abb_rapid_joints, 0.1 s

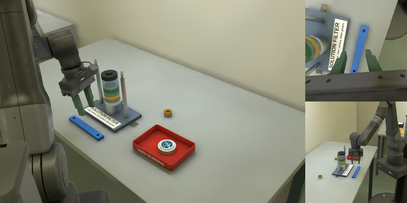R joints -3 29 104 -10 53 -45, 442 -77 89, -10 -14 -98, -82 58 0, 42. Torso joints 457. Camera -444 -193 668, 83 -10 -55, -14 -99 -4
MoveAbsJ [-2.7,29.4,104.5,-10.0,52.6,-45.4], vmax, fine, tool0;
g_MoveTo 42.5;
Set_torso [456.9];

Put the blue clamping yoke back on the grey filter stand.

MoveAbsJ [0.0,29.4,106.5,-1.7,45.8,-39.4], vmax, fine, tool0;
